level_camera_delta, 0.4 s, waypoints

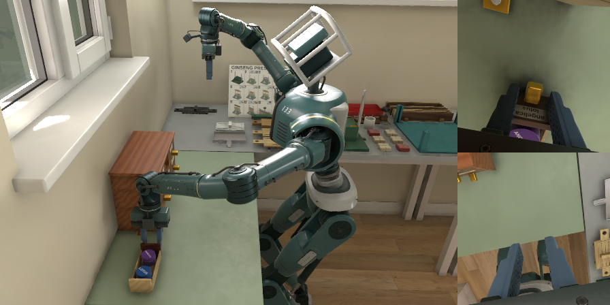R -68 421 1408, -1 100 0, 3 0 100, 27. L -231 819 914, -1 99 -14, 100 0 -1, 34. Base. Camera 851, 1 47 88, 100 -1 0

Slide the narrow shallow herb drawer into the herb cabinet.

R500500500 L499518497500500500474
